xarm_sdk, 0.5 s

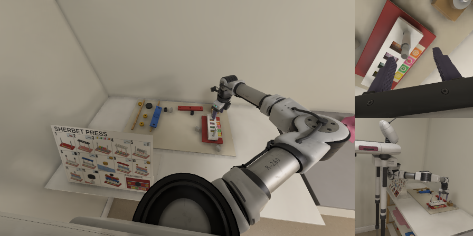R 778 -174 899, 2 -2 -100, 75 -66 3, 63. Base. Head 7 50. Camera 247 9 1461, 64 8 -77, 12 -99 0
arm.set_servo_cartesian([778.0, -174.2, 899.2, 178.1, 0.0, 48.7])
arm.set_gripper_position(486)
base.move(0.0, 0.0, 0.0)
head.move(7.0, 49.9)

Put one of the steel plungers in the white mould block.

arm.set_servo_cartesian([849.8, -206.1, 902.6, 176.0, 0.1, 88.2])
arm.set_gripper_position(239)
base.move(-0.2, 0.1, 0.0)
